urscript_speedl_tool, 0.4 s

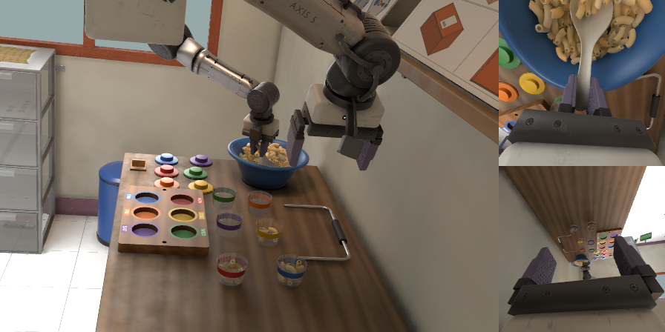R 153 302 796, -5 95 31, -99 0 -16, 94. L 112 638 1647, 7 98 17, 92 1 -39, 18. Base. Camera 775, 5 39 92, 99 -13 0

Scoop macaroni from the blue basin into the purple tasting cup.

speedl(in_tool([0.000, 0.000, 0.000, 0.00, 0.00, 0.00]), a=5) # right
rq_move(0) # right
speedl(in_tool([-0.014, -0.001, -0.079, 0.00, 0.25, 0.00]), a=5) # left
rq_move(255) # left
set_base([0.000, 0.000, 0.000])
